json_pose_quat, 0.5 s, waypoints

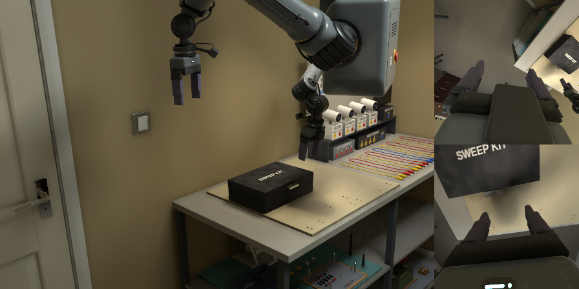R 220 -239 222, 16 -6 -99, -37 -93 -1, 76. L 448 291 545, 0 0 -100, 0 -100 0, 94. Base. Camera -228 1445 803, 43 -85 -29, -90 -44 -4
{"right": {"position": [0.220, -0.239, 0.222], "rotation": [0.014, 0.978, -0.190, 0.084], "gripper": 0.076}, "left": {"position": [0.448, 0.291, 0.545], "rotation": [0.001, 1.000, 0.000, 0.000], "gripper": 0.094}, "base": [0.000, 0.000, 0.000]}

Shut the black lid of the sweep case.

{"right": {"position": [0.218, -0.241, 0.224], "rotation": [0.017, 0.977, -0.193, 0.089]}}
